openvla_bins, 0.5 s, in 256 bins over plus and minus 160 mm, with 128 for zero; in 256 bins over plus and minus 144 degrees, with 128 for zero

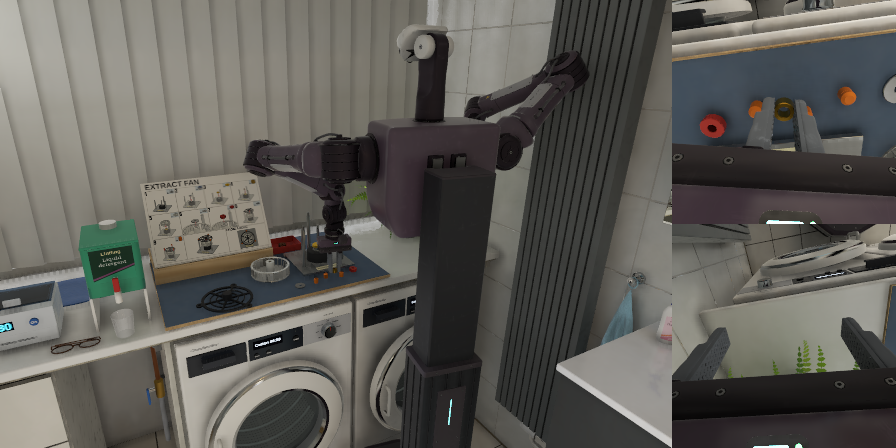R 473 -123 1567, 0 94 34, -93 13 -35, 110. L -5 157 1560, 0 94 35, -97 9 -23, 18. Base. Camera 739, 0 -94 -34

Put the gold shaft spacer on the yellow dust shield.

128 128 128 128 128 128 255 104 48 161 128 128 128 0 128 128 128
